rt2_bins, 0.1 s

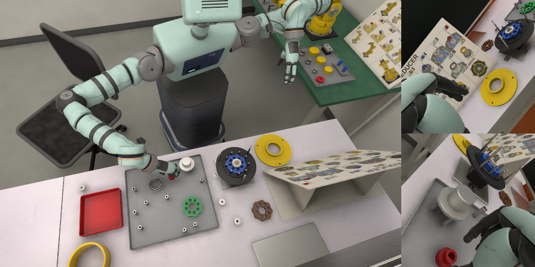R 525 -318 47, 0 0 -100, 53 85 0, 24, tips 13 14 105, 13 64 105, 5 36 62. L 419 209 241, 0 0 -100, -94 33 0, 81, tips 13 10 103, 18 -89 104, 3 -90 105. Base. Camera 827 -344 832, -45 23 -86, 45 90 1

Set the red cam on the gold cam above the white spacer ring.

0 128 128 123 128 128 128 193 128 128 128 128 128 128 128 128 128 128 128 128 128 128 128 0 128 128 128 128 128 128 128 128 128 128 128 128
